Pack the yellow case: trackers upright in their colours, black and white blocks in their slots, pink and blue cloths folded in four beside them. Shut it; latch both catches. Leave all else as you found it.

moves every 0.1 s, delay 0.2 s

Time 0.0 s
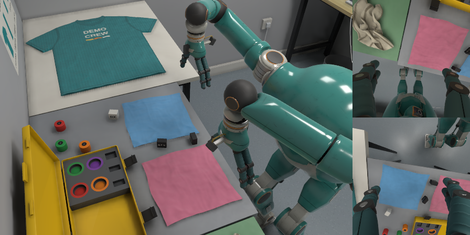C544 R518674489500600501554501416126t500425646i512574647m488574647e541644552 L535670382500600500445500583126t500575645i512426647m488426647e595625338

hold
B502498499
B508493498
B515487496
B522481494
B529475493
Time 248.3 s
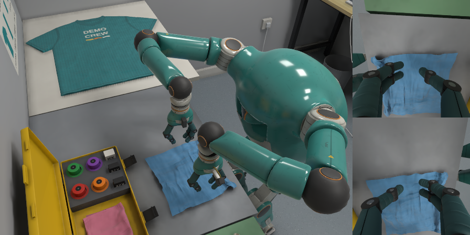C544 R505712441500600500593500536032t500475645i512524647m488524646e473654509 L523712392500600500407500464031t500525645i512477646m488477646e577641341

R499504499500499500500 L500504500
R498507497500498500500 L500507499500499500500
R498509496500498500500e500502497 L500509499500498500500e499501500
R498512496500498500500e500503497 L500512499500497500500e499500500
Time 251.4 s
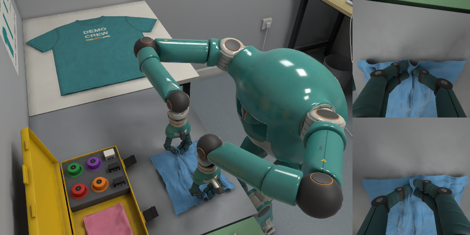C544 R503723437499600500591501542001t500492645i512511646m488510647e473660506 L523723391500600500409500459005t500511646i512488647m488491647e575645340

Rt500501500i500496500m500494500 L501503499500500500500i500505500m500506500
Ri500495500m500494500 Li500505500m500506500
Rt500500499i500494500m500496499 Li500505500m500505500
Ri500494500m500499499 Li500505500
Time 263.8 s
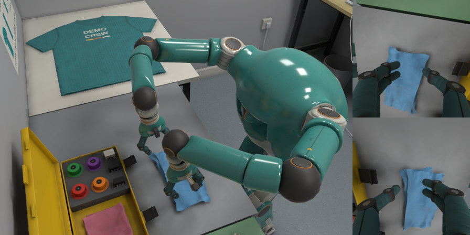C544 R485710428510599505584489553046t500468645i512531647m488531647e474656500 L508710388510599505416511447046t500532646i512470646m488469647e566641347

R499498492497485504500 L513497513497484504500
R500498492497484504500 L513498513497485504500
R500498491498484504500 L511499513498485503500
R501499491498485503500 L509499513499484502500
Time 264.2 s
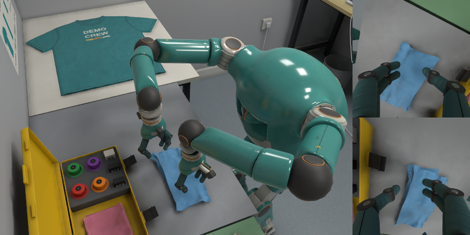C544 R485709424503600502570497572046t500468645i512531647m488531647e474656498 L514709394503600501430503429046t500532646i512470646m488469647e570637346

R502500490499485501500 L507500513499484502500
R503501490499484500500 L505500513499484501500
R503501490499484500500 L504501513500484501500
R503502490500484500500 L503501513501484501500
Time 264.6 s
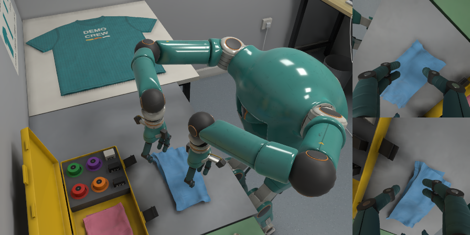C544 R485709420501600500551500586046t500468645i512531647m488531647e475656495 L517709399500600500449500414046t500532646i512470646m488469647e570634348

R503501490500484500500 L502501513501484500500
R504501490500484500500 L502501513500484500500
R504502491500484500500 L502502512500484500500
R504502491500484500500 L501502511500484501500e496493508
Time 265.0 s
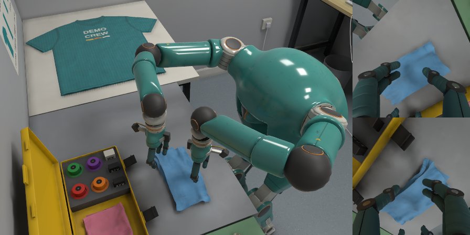C544 R487709416501600500528500596046t500468645i512531647m488531647e476658490 L519709405499600500472500404046t500532646i512470646m488469647e568633350

R505502491500484499500 L499502509500484501500
R507502492500484499500 L497502509501484500500
R507502493499484500500 L496502508501484500500
R507503493499484500500e502499495 L495503508500484501500
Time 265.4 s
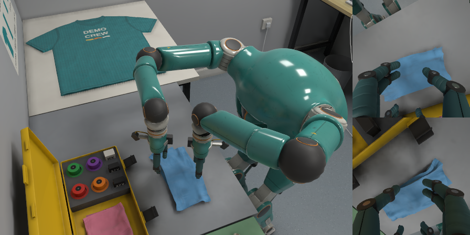C544 R489710412502600500504500600046t500468645i512531647m488531647e477659486 L518710410498600500496500400046t500532646i512470646m488469647e565631353

R507503493500484500500 L495503508500484501500
R507503494500485500500 L496503507500484500500
R506502494500486500500 L496502506500486500500
R505502495500488500500 L496502506500489500500e494494508
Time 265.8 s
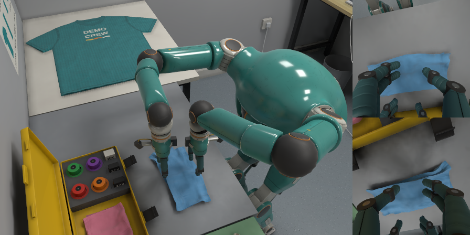C544 R492711409502600500480500598046t500468645i512531647m488531647e478659483 L517712413498600500521500402046t500532646i512470646m488469647e562630356

R504501496500492500500 L497501504500492500500e496495506
R502501498500495500500 L499501503500495500500
L500501501500497500500
hold
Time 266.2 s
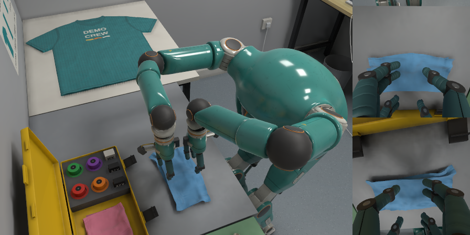C544 R494712407502600501466500594046t500468645i512531647m488531647e479660481 L515712415498600499533500406046t500532646i512470646m488469647e560629359

hold
R501501500 L500502500
R501503500 L498503500500500501500
R501507500500499499500 L497506499
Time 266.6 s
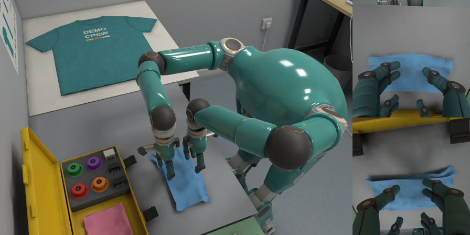C544 R494712407502600501466500594046t500468645i512531647m488531647e479660481 L515712415498600499534500406046t500532646i512470646m488469647e560629359

R502509499501499498500 L496508499499500501500
R502511499 L494511499499499501500
R503513500501499499500 L494512499500499502500
R503513500500499499500 L494512499
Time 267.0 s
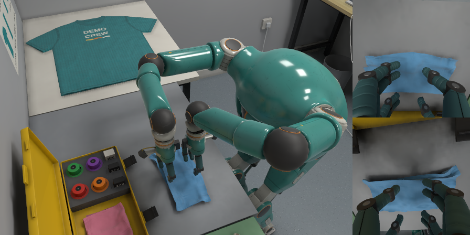C544 R495716407504600502465500594046t500468645i512531647m488531647e479662480 L513716415496600498535500406046t500532646i512470646m488469647e558630360

R502512500 L496511499500499501500
R501510501 L497510499
R501508501 L498509499
R501506500 L499507499
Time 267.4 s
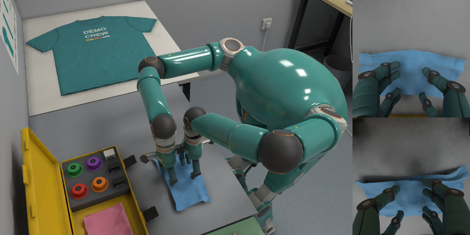C544 R496721407505600502464500593046t500468645i512531647m488531647e479665480 L511721414495600498536500407046t500532646i512470646m488469647e556633360

R501505500 L499505500
R500504500 L500504500
R500504500 L500504500
hold
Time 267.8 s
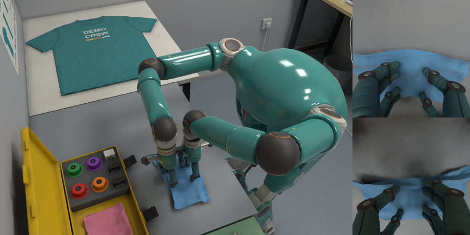C544 R496723407505600502464500593046t500468645i512531647m488531647e479666480 L511723414494600498536500407045t500532646i512470646m488469647e555634360

R500503500 L500503500i500499501
R499503500500500499500
hold
R500503499 Lm500499500
Lt500499500i500498501
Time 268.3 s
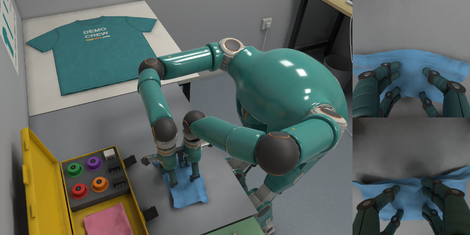C544 R496723407505600502464500593046t500468645i512531646m488531647e479666480 L511723414494600498536501407046t500533645i512470646m488470646e555634360

Rt500504500i500496501m500495500 Lt500496500i500503501m500504500
Rt500505500 Lt500495500i500504500
Rt500505500m500494500 Lt500495500i500505500m500505500
Rt500505500i500495500m500494500 Lt500495500i500505500m500505500
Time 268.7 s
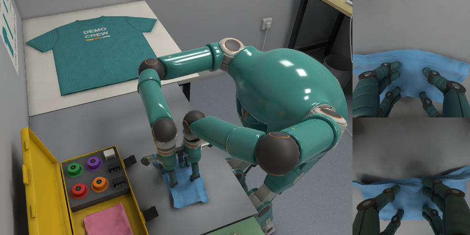C544 R496723407505600502464500593043t500470645i512530646m488529647e479666480 L511723414494600499536501407043t500531645i512471646m488471646e555634360

Rt500505500i500495500m500495500 Lt500495500i500504500m500505500
Rt500505500i500495500m500494500 Lt500495500i500504500m500505500
R500503500t500505500i500496500m500494500 Lt500495500i500504500m500505500
Rt500505500i500496501m500494500 Lt500495500m500505500
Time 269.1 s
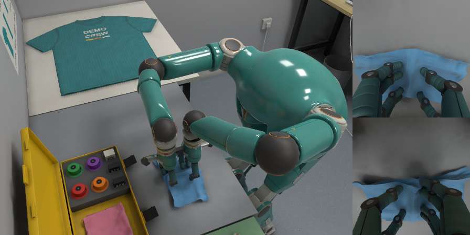C544 R496723407505600502464500593031t500476645i512526646m488523647e479666480 L511723414494600498536500407032t500525645i512476646m488477646e555634360

Rt500505500i500496501m500494500 Lt500495500i500504500m500505500
Rt500505500i500496501m500494500 Lt500496500i500503501m500505500
Rt500505500i500496500m500494499 Lt500496500i500503501m500505500
Rt500505500i500496500m500494499 Lt500496500i500504500m500505500
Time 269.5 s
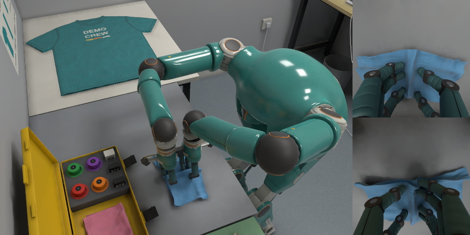C544 R496723407505600502464500593020t500482645i512522646m488516647e479666480 L511723414494600498536500407022t500520645i512480646m488482646e555634360

Rt500505500i500496500m500495500 Lt500496500i500504500m500505500
Rt500505500m500495500 Lt500496500i500504500m500505500
Rt500505500i500497501m500495500 Lt500496501i500503501m500505500
Rt500506500i500497501m500494500 Lt500496501i500503501m500505500
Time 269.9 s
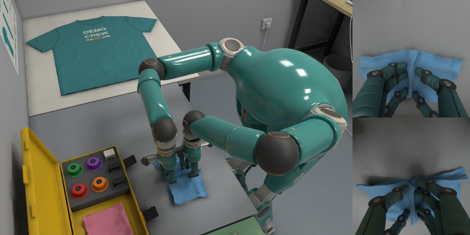C544 R496723407505600502464500593010t500487646i512518646m488510647e479666480 L511723414494600498536500407012t500515645i512485646m488487647e555634360

Rt500506499i500496500m500494499 Lt500496501i500504501m500505500
Rt500502499i500495500m500493499 Lt500495500i500504500m500505500
Ri500495500m500497499 Lt500495500i500505500m500506500
Ri500495500 Lt500499500i500505500m500506500
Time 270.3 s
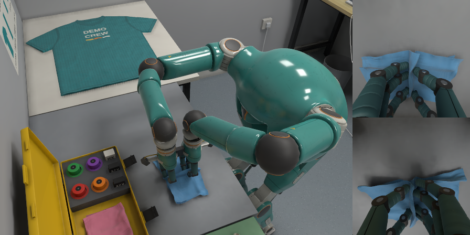C544 R496723407505600502464500593005t500489647i512516647m488508648e479666480 L511723414494600498536500407003t500511646i512489647m488492647e555634360

Ri500495500 Li500506500m500507499
Rt500504499i500499500m500497499 Li500507499m500503498
Rt500511495i500494497m500491496 Li500507499
Rt500519491i500488495m500485493 Lt500498499i500505499
Rt500523487i500484493m500481490 Lt500490496i500507497m500510496
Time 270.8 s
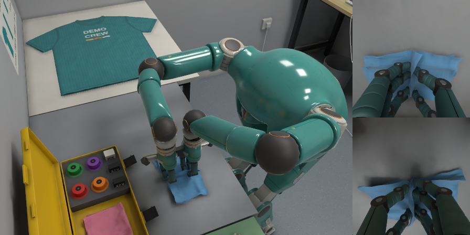C544 R496723407505600502464500593004t500489646i512513646m488506647e479666480 L511723415494600498536501407001t500512646i512493647m488493648e555634360

Rt500521489m500483491 Lt500482491i500512493m500517493
Lt500476487i500517491m500521490
hold
Lt500477488
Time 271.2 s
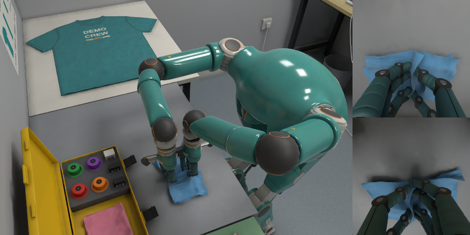C544 R496723407505600502464500593000t500492645i512509645m488505647e479666480 L511723414494600498536500407000t500511646i512494647m488495647e555634360

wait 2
R499502500 L501503499
R499500500 L501501499
R499498500 L500499499
R499495500 L500496499500501500500
R500492500 L500493500
R500491500500501500500 L500491500
R500490500i500489495 L500490500
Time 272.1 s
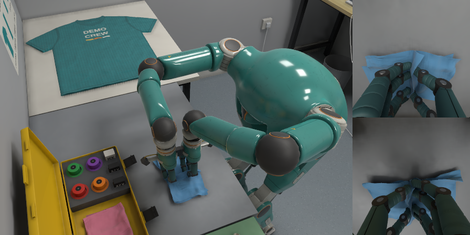C544 R496722407506600502464500593000t500492645i512508645m488505647e479665480 L511722414494600498535500406000t500511646i512494647m488495647e556634360

R500489500 L500489500
R500488500 L500488500499501500500
R500488500 L500488500
R500489501500501499500 L500489500
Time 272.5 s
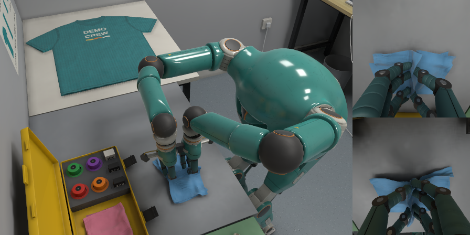C544 R496717407505600502465500594000t500492645i512508645m488505647e479663480 L511717414494600498535500406000t500511646i512494647m488495647e558632360

R500491500 L500491500
R500494500 L500493500
R500496500m500482491 L500496500
R500498500 L500498500
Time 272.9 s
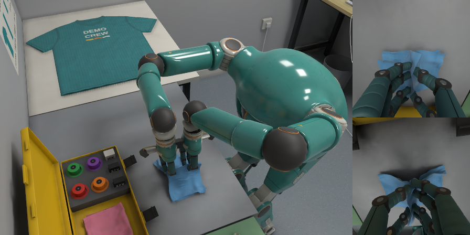C544 R496713407506600502466501594000t500492645i512508645m488505647e479661480 L511713414494600497534500406000t500511646i512494647m488495647e559630360

hold
hold
hold
R500498500 L500498500
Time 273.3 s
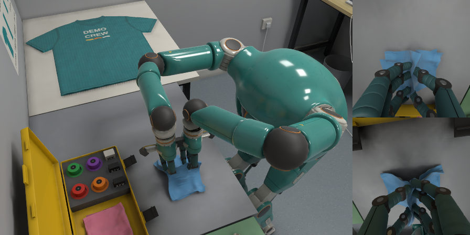C544 R496712407506600502466501594000t500492645i512508645m488505647e479661480 L511712414494600497534500406000t500511646i512494647m488495647e559630360

R500496500 L500496500
R500492500 L500492500
R500488500 L500489500e504493501
R499484500 L500485500500501500500e506491501
R499482500500501500500 L499483500
